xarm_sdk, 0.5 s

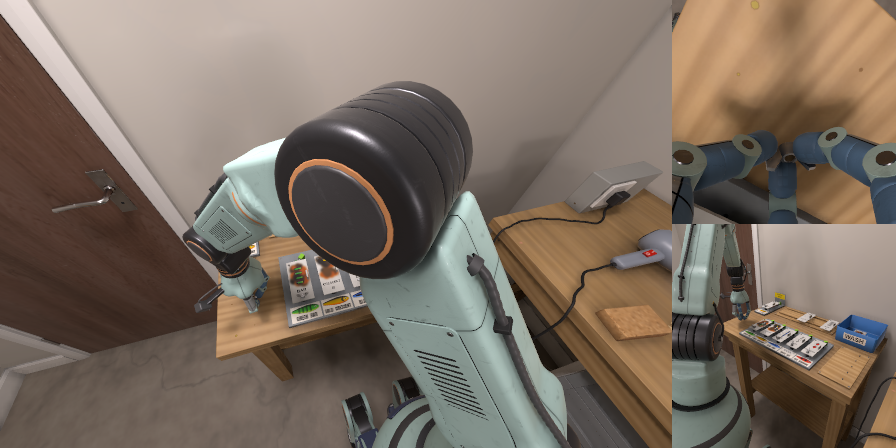R 352 312 33, 0 -1 -100, 100 9 0, 9, tips 0 -14 145, 12 8 144, -9 4 146. Base. Head -16 50. Camera 49 190 621, 62 -18 -77, -28 -96 0
arm.set_servo_cartesian([351.9, 312.0, 33.4, -179.8, 0.5, 95.1])
arm.set_gripper_position(56)
arm.move_thumb(0.0, -13.6, 145.4)
arm.move_index(11.6, 8.5, 143.8)
arm.move_middle(-9.2, 4.3, 146.0)
base.move(0.0, 0.0, 0.0)
head.move(-16.0, 50.0)

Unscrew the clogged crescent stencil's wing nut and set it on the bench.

arm.set_servo_cartesian([352.8, 312.3, 1.7, -180.0, 0.1, 102.6])
arm.set_gripper_position(0)
arm.move_thumb(0.0, -7.6, 142.6)
arm.move_index(2.2, 6.1, 139.1)
arm.move_middle(5.6, -2.8, 137.0)
base.move(-0.1, 0.1, 0.0)
head.move(-16.1, 49.9)
